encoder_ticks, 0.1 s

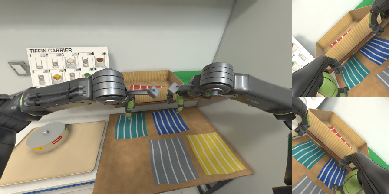R joints 99 59 -71 130 -107 89 -117, 428 -189 1161, 10 2 -99, 99 11 10, 45, tips 14 16 124, 24 77 125, 7 77 125, -10 40 66, -21 39 59. L joints 99 22 -73 119 63 -101 81, 430 4 1156, 10 -1 -100, -98 15 -10, 45, tips 15 -16 125, 24 -77 126, 7 -77 125, -10 -40 66, -21 -39 59. Torso joints 458. Base. Head -9 34. Camera 111 -14 1445, 81 -12 -57, -15 -99 0
3177,2722,1244,3531,825,3056,717,45,14,16,124,24,77,125,7,77,125,-10,40,66,-21,39,59,3169,2298,1218,3398,2769,900,2975,45,15,-16,125,24,-77,126,7,-77,125,-10,-40,66,-21,-39,59,458,0,0,2048,1951,2440

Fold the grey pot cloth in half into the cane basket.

3177,2723,1247,3530,828,3057,714,46,15,17,124,23,76,125,7,77,125,-10,40,66,-21,39,60,3171,2297,1219,3398,2771,898,2975,45,15,-17,125,24,-76,126,6,-76,125,-10,-40,66,-21,-40,59,433,0,0,2048,1950,2440
